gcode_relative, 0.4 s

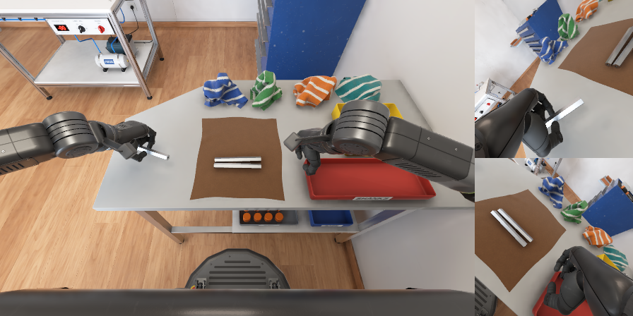R 363 -169 83, -21 -4 -98, 96 17 -21, 12, tips 17 28 107, 18 66 108, 6 44 74, -10 40 66, -21 39 59. L 427 263 45, 0 0 -100, -93 36 0, 4, tips 18 -33 106, 18 -59 108, 6 -45 63, -10 -43 56, -22 -41 51. Base. Head 0 55. Camera 88 1 554, 53 0 -85, 0 -100 0

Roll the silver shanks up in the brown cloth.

T2 G91 G1 X-3.7 Y-51.4 Z7.6 A0.3 B0.1 C6.1 S0.0
T2 M100 (thumb) -1.4 0.0 0.1
